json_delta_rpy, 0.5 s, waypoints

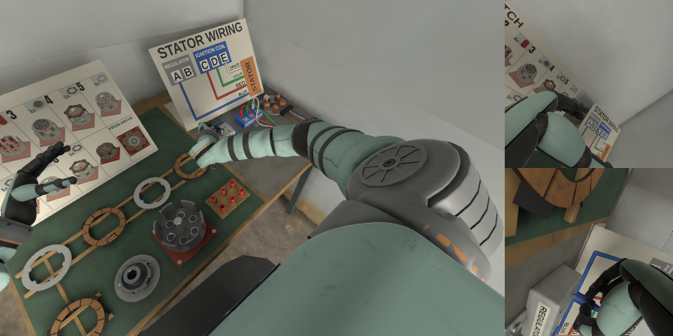R 573 -344 50, 21 -88 -42, 97 23 0, 1, tips 14 30 90, 15 48 92, 6 38 53. L 469 45 286, -4 -98 17, -99 6 10, 81, tips 13 10 103, 18 -89 104, 3 -89 105. Base. Camera 84 -47 634, 40 -39 -83, -65 -76 5

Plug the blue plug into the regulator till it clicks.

{"right": {"position": {"x": -0.9, "y": 0.2, "z": -6.6}, "rotation": {"roll": -0.4, "pitch": 0.4, "yaw": 0.0}, "grip": 0.00, "thumb": {"thumb_x": 3.2, "thumb_y": 14.1, "thumb_z": -7.1}, "index": {"index_x": 3.0, "index_y": -13.9, "index_z": -8.9}, "middle": {"middle_x": 0.0, "middle_y": -0.4, "middle_z": 0.4}}, "left": {"position": {"x": 0.7, "y": -0.6, "z": -0.1}}, "base": {"forward": 0.1, "left": 0.1, "turn_left": 0.0}}
